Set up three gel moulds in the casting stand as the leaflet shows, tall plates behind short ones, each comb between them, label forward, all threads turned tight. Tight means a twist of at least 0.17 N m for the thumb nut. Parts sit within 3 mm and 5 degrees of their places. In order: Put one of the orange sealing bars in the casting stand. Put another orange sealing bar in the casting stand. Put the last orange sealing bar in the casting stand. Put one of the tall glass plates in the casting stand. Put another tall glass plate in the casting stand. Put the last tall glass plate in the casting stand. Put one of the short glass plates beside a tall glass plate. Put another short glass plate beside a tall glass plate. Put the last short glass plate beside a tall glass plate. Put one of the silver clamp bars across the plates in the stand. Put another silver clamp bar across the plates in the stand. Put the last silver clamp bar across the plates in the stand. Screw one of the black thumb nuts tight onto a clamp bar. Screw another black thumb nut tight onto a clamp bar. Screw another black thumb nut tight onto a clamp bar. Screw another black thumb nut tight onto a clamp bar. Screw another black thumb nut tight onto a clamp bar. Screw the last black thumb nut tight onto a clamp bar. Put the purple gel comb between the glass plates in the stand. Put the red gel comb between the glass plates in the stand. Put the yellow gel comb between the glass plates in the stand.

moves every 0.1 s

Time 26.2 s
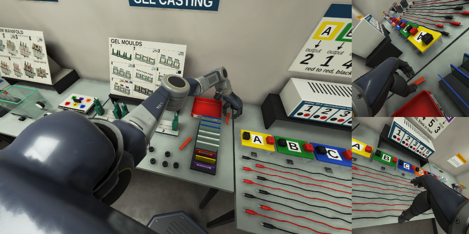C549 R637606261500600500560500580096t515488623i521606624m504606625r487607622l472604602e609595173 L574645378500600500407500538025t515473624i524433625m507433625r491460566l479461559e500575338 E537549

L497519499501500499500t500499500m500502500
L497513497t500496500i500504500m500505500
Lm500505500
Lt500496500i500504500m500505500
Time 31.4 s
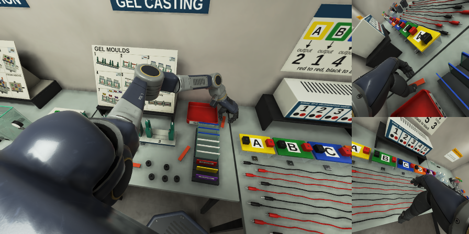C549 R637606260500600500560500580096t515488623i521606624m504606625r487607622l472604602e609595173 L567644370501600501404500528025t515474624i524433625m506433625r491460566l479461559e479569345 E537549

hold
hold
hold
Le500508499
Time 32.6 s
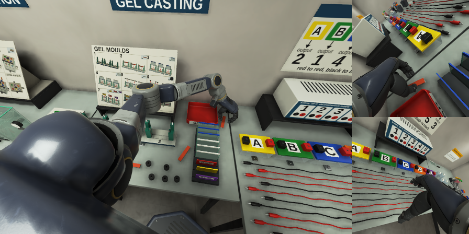C549 R637606261500600500560500580096t515488623i521606624m504606625r487607622l472604602e609595174 L567644370500600501404500527025t515474624i524433625m506433625r491460566l479461559e476584342 E537549

hold
hold
L499506501500505500500
L500513502500508500500
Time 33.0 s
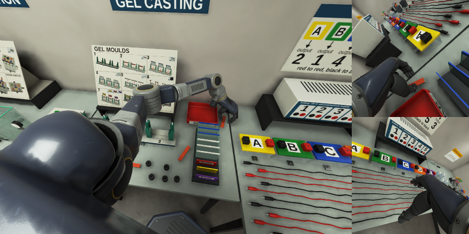C549 R637606261500600500560500580096t515488623i521606624m504606625r487607622l472604602e609595174 L567645371500600501405500530025t515474624i524433625m506433625r491460566l479461559e478585342 E537549

L500514500499506500500
L500512499
L500509499
L501506499
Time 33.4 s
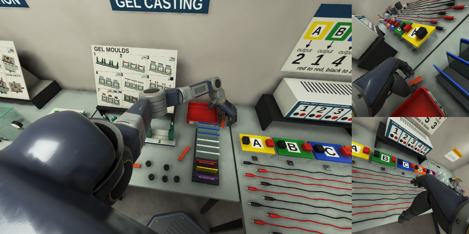C549 R637606261500600500560500580096t515488623i521606624m504606625r487607622l472604602e609595173 L568651370500600500406500535025t515473624i524433625m506433625r491460566l479461559e482587340 E537549

L500505499
L501504498t500500501
hold
hold
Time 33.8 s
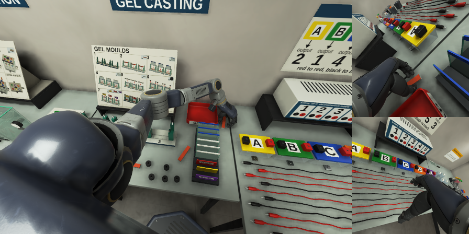C549 R637606261500600500560500580096t515488623i521606624m504606625r487607622l472604602e609595173 L569653370500600500406500535025t515473625i524433625m506433625r491460566l479461559e483588340 E537549

Lt500495500i500504500m500504500
Lt500493499i500505500m500505500
L499500500i500505500m500505500
Lt500495500i500505500m500505500
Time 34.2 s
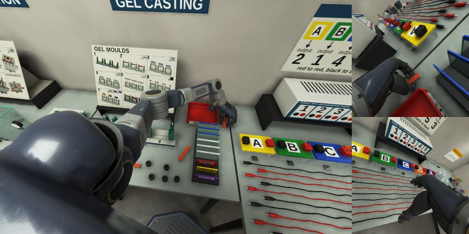C549 R637606261500600500560500580096t515488623i521606624m504606625r487607622l472604602e609595174 L569653370500600500406500535015t515468624i524437625m506438625r491460566l479461559e483588340 E537549

Lt500501500i500501500m500505500
Lm500505500
Lt501494498i499503499m500502499r500500499
Lt501486496i499506498m500503498r500500497l500499498
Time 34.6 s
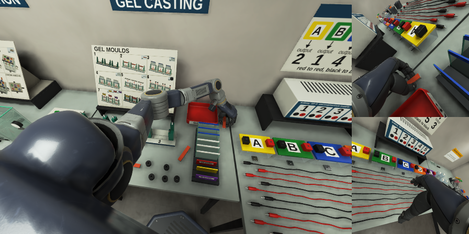C549 R637606261500600500560500580096t515488623i521606624m504606625r487607622l472604602e609595174 L569653370500600500406500535014t515469624i523439625m506441626r491460566l479461559e483588340 E537549

Lt502481495i499508498m500504497l501500497
Lt501484495m499506497r500500497l501499497
Li499509497r500500497l501499498
Lm499508496l500500498
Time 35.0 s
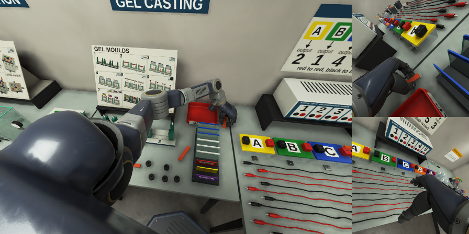C549 R637606261500600500560500580096t515488623i521606624m504606625r487607622l472604602e609595174 L569653370500600500406500535011t515466624i524439626m506440625r491460562l479460556e483588340 E537549

Lt502486495r499500497l500500498
hold
Li499507498m500507497r500499497l500499498
hold
hold
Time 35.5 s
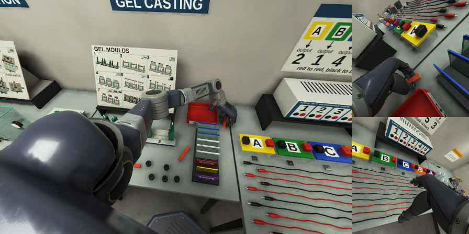C549 R637606261500600500560500580096t515488623i521606624m504606625r487607622l472604602e609595174 L569653370500600500406500535011t514466624i524440625m506440625r490459558l479459553e483588340 E537549

Li498508497r500499498l500499498
hold
L500500500
Lt503485495r499499499
hold
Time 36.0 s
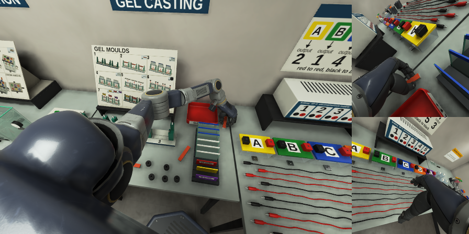C549 R637606261500600500560500580096t515488623i521606624m504606625r487607622l472604602e609595174 L569653371500600500406500535011t514466624i523440625m506440625r490458556l478458551e484588340 E537549

hold
L498488499501498500500
L496476499501495500500
L488466498501489500500e469484510
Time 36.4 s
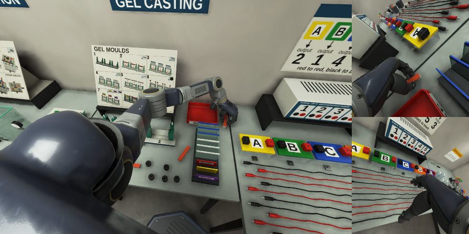C549 R637606261500600500560500580096t515488623i521606624m504606625r487607622l472604602e609595173 L568648370500600501405500532011t515466624i523440625m506440625r490458556l478458551e480586341 E537549

L478460495501483500500e455480511
L466463491501479500500e445480507
L460468487502477499500e440479501
L455473483502475499500e442476496
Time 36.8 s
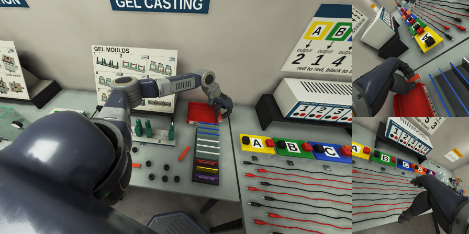C549 R637606260500600500560500580096t515488623i521606624m504606625r487607622l472604602e609595173 L555632367500600504400500502011t515466624i523440625m506440625r490458556l478458551e456577344 E537549

L452476480501472500500
L451477479501470500500
L451479478501469501500
L451481478501469501500
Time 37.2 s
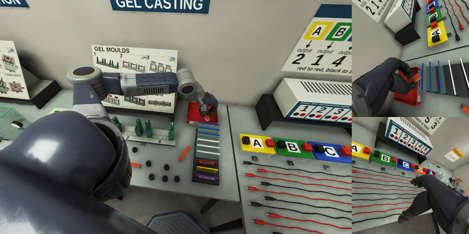C549 R637606261500600500560500580096t515488623i521606624m504606625r487607622l472604602e610595174 L534623359498600506409501459011t515466624i523440625m506440625r490458556l478458551e433565338 E537549

L450482479501469501500
L449484480501469501500e470486480
L448486481501469502500
L446492484501470502500
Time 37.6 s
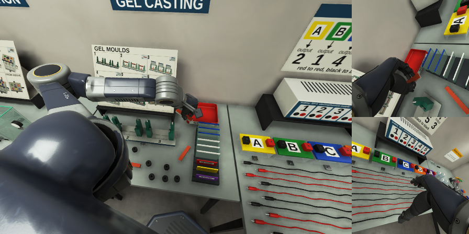C549 R637606261500600500560500580096t515488623i521606624m504606625r487607622l472604602e610595174 L512615350494600506437501422011t515466624i523440625m506440625r490458556l478458551e419559328 E537549

L445499488501472502500
L450512494500475503500e479502479
L459525500500477502500e487509486
L473530503500482502500
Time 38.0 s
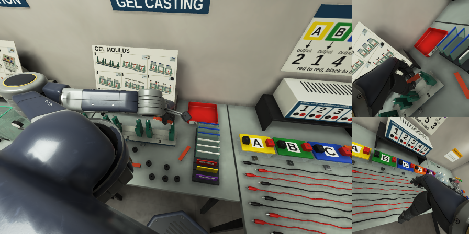C549 R638606261500600500560500580096t515488623i521606624m504606625r487607622l472604602e610595174 L490620347490599504472501404011t515466624i523440625m506440625r490458556l478458551e409561318 E537549

L486529502500487502500
L495520501500492501500
hold
hold
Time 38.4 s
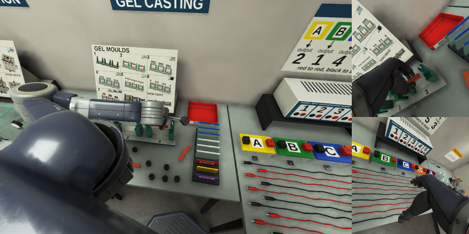C549 R638606261500600500560500580096t515488623i521606624m504606625r487607622l472604602e610595174 L487629348488599503485501401011t515466624i523440625m506440625r490458556l478458551e410567319 E537549

hold
hold
L499506499499500501500
L499511498
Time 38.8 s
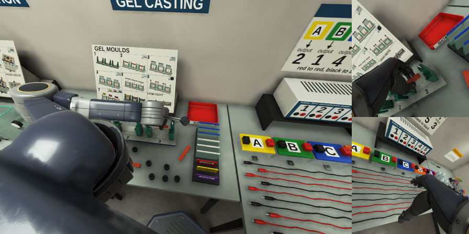C549 R638606261500600500560500580096t515488623i521606624m504606625r487607622l472604602e610595174 L487630348487599502485500401011t515466624i523440625m506440625r490458556l478458551e410567320 E537549

L499511498
L499509499
L501505499500499499500
L502502499500499498500
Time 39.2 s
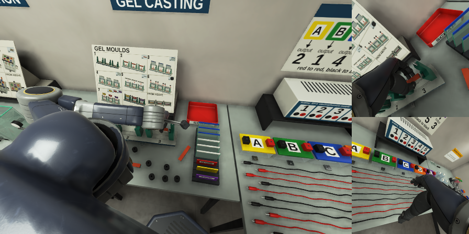C549 R638606261500600500560500580096t515488623i521606624m504606625r487607622l472604602e610595174 L486634347487599502485500401011t515466624i523440625m506440625r490458556l478458551e411570320 E537549

L500502499499500495500
L498502499499500493500e486499484
L497501499499500493500
L497501500500500494500
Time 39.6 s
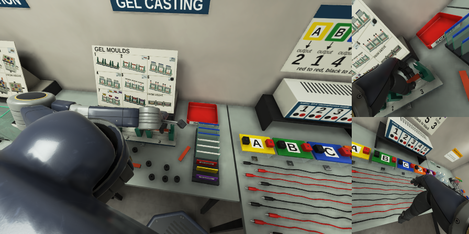C549 R638606261500600500560500580096t515488623i521606624m504606625r487607622l472604602e610595174 L487636347496600500485500401011t515466624i523440625m506440625r490458556l478458551e407571314 E537549

L498501500
L499500499500500499500
hold
hold
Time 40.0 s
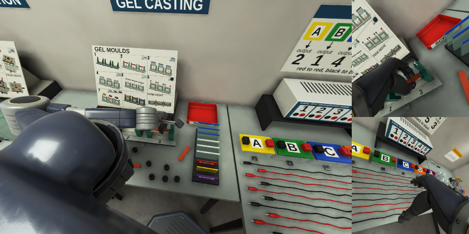C549 R638606261500600500560500580096t515488623i521606624m504606625r487607622l472604602e610595174 L487636347499600500485500401011t515466624i523440625m506441625r490458556l478458551e405572312 E537549

L498509500500501499500
L497518500499501498500
L497524500
L498526500500500499500
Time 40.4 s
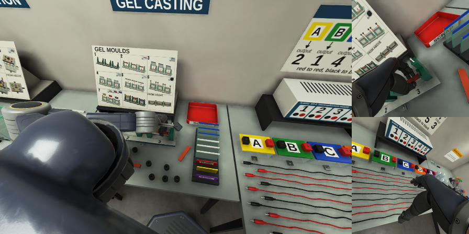C549 R638606261500600500560500580096t515488623i521606624m504606625r487607622l472604602e610595174 L486643347501600499484500401011t516466624i523440625m506441624r490458556l478458551e404576310 E537549

L498522500t500485495m500505498r500499500
L498515500e502507500
L498507500
hold
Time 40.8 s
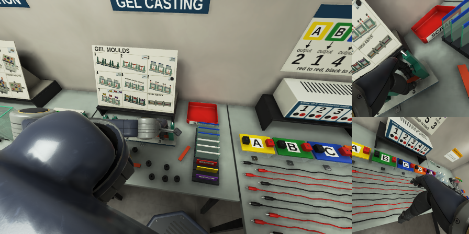C549 R638606261500600500560500580096t515488623i521606624m504606625r487607622l472604602e610595174 L487649347502600500484500401011t516466624i523440625m507441624r490457556l478458551e405579309 E537549

hold
L499500500
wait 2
Lt499485495
Lt499487496i499507498
Lt500495498i500503499m500502499
L498501501t500501500i500499500m500499500
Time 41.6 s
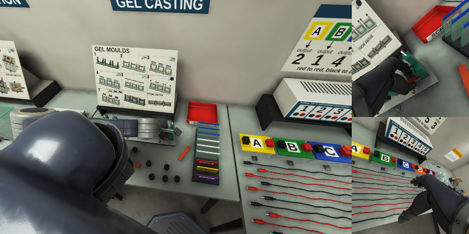C549 R638606261500600500560500580096t515488623i521606624m504606625r487607622l472604602e610595174 L487649347502600500484500401012t516467624i524440625m507441625r490457556l478458551e405579309 E537549

Lt500502500i500498500m500498500
Lt500502500i500497500m500497500
Lt500503500i500496500m500496500
hold
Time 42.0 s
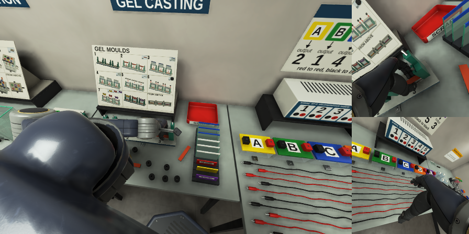C549 R638606261500600500560500580096t515488623i521606624m504606625r487607622l472604602e610595174 L486649348502600500484500401018t516470624i524437625m507438624r490457556l478458551e405579309 E537549

Lm500498500
Lm500498500r500501504l501502502
Lt499501500i500499500m500498501l501503503
L500498499m500498501r500503504l500502505
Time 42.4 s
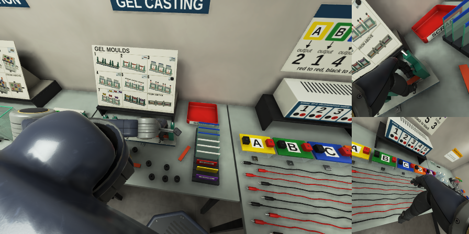C549 R638606261500600500560500580096t515488623i521606624m504606625r487607622l472604602e610595174 L486649348502600500484500401022t516472624i524435625m507435625r490458559l479460553e405579309 E537549

L499490500500502500500t499501500i500499500r500501505
L499479501500505500500r500501505l501500503
L500466506500513500500r500500504l501500502
Re500500499 L502457511500523500500e494435499
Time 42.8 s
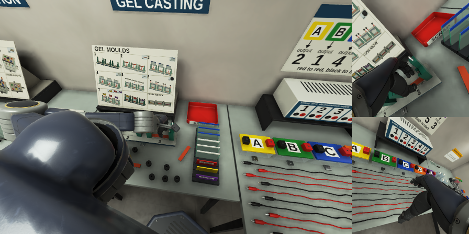C549 R638606261500600500560500580096t515488623i521606624m504606625r487607622l472604602e610595174 L486640349501600499474500403024t515473624i524434625m507434625r490460565l479461557e403570308 E537549

L509455511500529500500l500500502
L519457508500531500500r500500501e510435503
L529464500500531500500e513461508
L536474491500531500500e509494513
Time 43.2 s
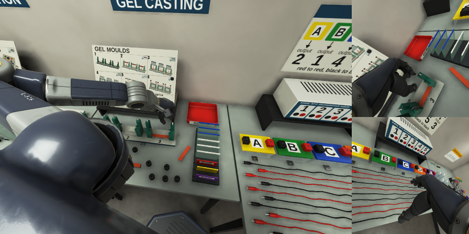C549 R638606261500600500560500580096t515488623i521606624m504606625r487607622l472604602e610595174 L492624353500600500439500421024t515473624i524434625m507434625r490460566l479461559e406544310 E537549

L538484485499531500500e511511520
L537489482499531500500e513511523
L536491480500532500500e517512525
L536493479500532500500e522516528
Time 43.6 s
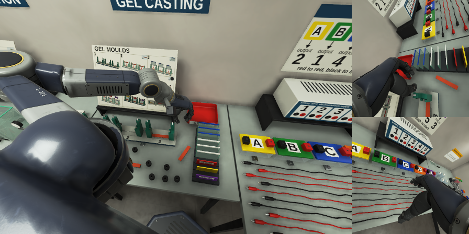C549 R638606261500600500560500580096t515488623i521606624m504606625r487607622l472604602e610595174 L511616345499600499407499463024t515473624i524434625m507434625r490460566l479461559e412548320 E537549

L536495479500532500500e526519530
L536496479500531499500e531520530
L535496479500531499500e536519529
L535495479500531500500e540516528
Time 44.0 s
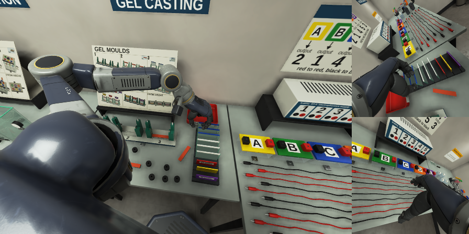C549 R638606261500600500560500580096t515488623i521606624m504606625r487607622l472604602e610595174 L527614336500600500401500511024t515473624i524434625m507434625r490460566l479461559e425556333 E537549

L536495478500531500500e547515527
Re501500501 L537495477500531500500e552513524
L538496477500531500500e556510520
L540495476500531499500e562508516
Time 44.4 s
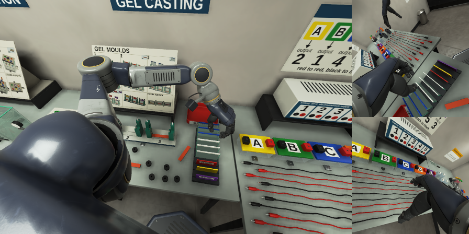C549 R637606261500600500560500580096t515488623i521606624m504606625r487607622l472604602e610595174 L544612327499600500417499555024t515473624i524434625m507434625r490460566l479461559e448561344 E537549

L542494475500531499500e566504511
L543495474500530500500e568503504
L537494477500524499500
L528495482500517499500
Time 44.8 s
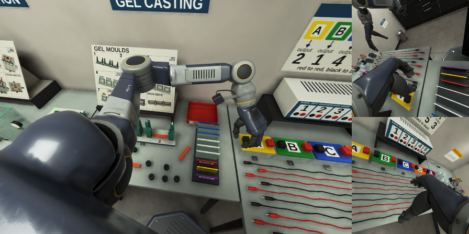C549 R637606261500600500560500580096t515488623i521606624m504606625r487607622l472604602e609595174 L562610316499600500448500585024t515473624i524434625m507434625r490460566l479461559e475562346 E537549

L515497490500510500500
hold
hold
hold
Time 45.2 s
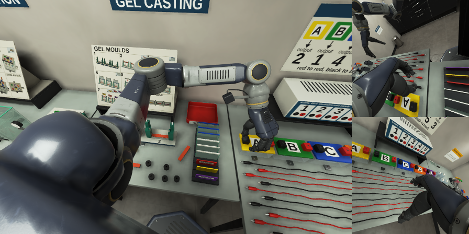C549 R637606261500600500560500580096t515488623i521606624m504606625r487607622l472604602e609595174 L566609314499600500456500590024t515473624i524434625m507434625r490460566l479461559e482563345 E537549

hold
hold
B499500502
B496500511
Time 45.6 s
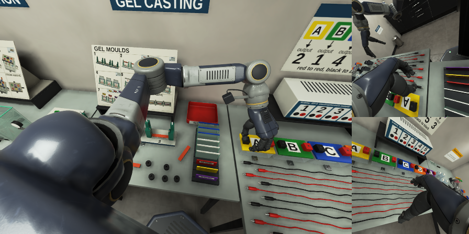C549 R637606261500600500560500580096t515488623i521606624m504606625r487607622l472604602e609595174 L566609314499600500456500590024t515473624i524434625m507434625r490460566l479461559e482563345 E537549

B491499526
B486498540
B482497552
B479497561
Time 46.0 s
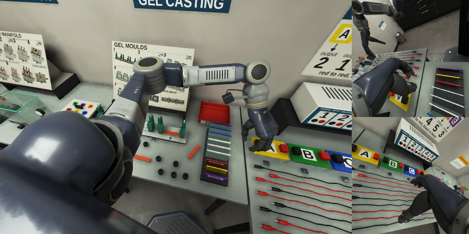C549 R637606260500600500560500580096t515488623i521606624m504606625r487607622l472604602e609595173 L566609314499600500455500590024t515473624i524434625m507434625r490460566l479461559e482563345 E537549

B477496567
B476496570
B477496570
B478496566
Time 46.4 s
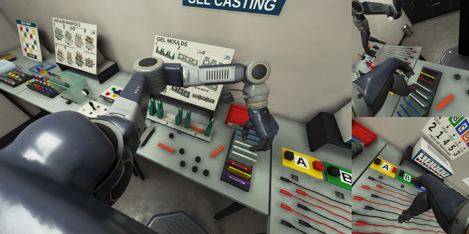C549 R637606261500600500560500580096t515488623i521606624m504606625r487607622l472604602e610595174 L566609314499600500455500590024t515473624i524434625m507434625r490460566l479461559e482563345 E537549

B480497558
B484498548
B489498535
B493499521
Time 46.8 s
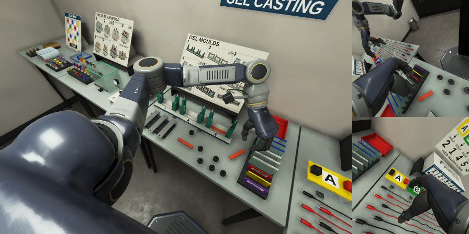C549 R638605261500600500560500580096t515488623i521606624m504606625r487607622l472604602e610595174 L567609314500600500455500590024t515473624i524434625m507434625r490460566l479461559e483563345 E537549

hold
hold
hold
hold
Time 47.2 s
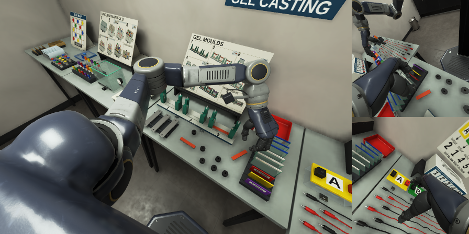C549 R637606261500600500560500580096t515488623i521606624m504606625r487607622l472604602e609595174 L566609314499600500455500590024t515473624i524434625m507434625r490460566l479461559e482563345 E537549

L498499499
hold
hold
hold
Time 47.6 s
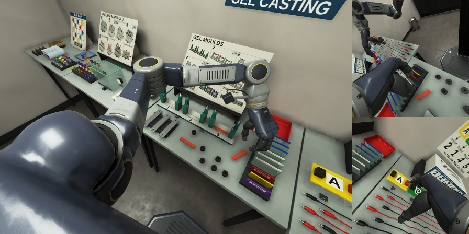C549 R637606261500600500560500580096t515488623i521606624m504606625r487607622l472604602e610595174 L566609314499600500455500590024t515473624i524434625m507434625r490460566l479461559e482563345 E537549

L501510503
L503522505
L505534508e505517498
L507543512e508522496
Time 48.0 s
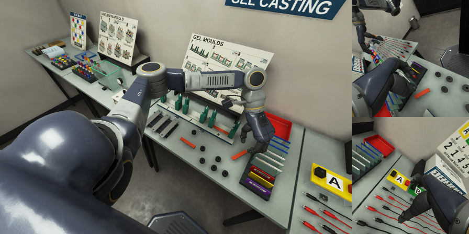C549 R637605261500600500560500580096t515488623i521606624m504606625r487607622l472604602e610594174 L568618316499600500455500590024t515473624i524434625m507434625r490460566l479461559e484567345 E537549

L509548513e510525494
L508547512e511523493
L506538509e509520493
L504526506e507514494
